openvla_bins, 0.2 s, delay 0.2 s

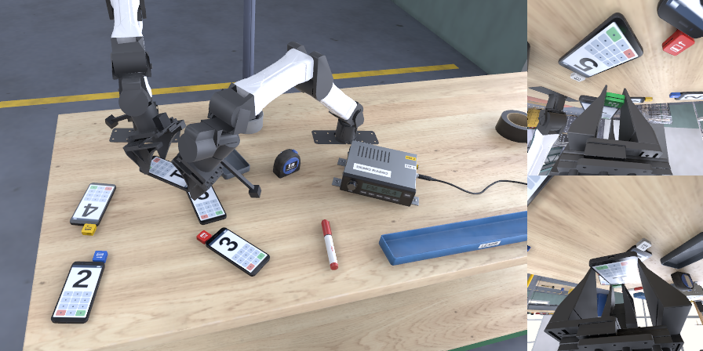R -266 -31 1027, 32 85 43, 39 -53 76, 67. L -153 41 998, -59 48 65, -38 55 -74, 25. Camera 765, 6 -75 -66

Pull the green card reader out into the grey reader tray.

129 128 128 127 127 128 194 129 127 128 128 129 127 51
